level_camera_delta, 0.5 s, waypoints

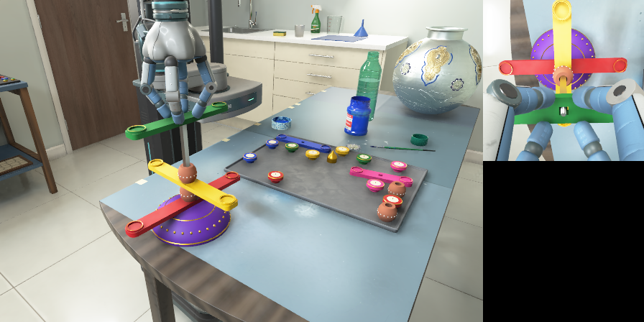R -118 195 616, 1 100 0, 100 -1 2, 37, tips 0 -26 158, 27 0 158, 0 30 158, -31 0 158. Base. Camera 458, 0 45 89, 100 1 0

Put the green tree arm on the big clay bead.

R499580500500500500485t500526487i465500480m500464481r536500480 B500500500
